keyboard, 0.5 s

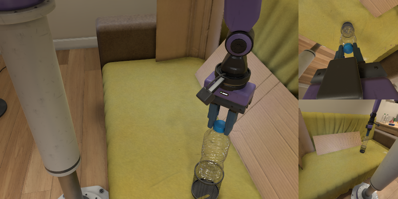R 168 440 460, 0 100 0, 82 0 -58, 30. Camera 721, 0 62 78, 100 0 0

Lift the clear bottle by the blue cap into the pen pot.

> f67 x10
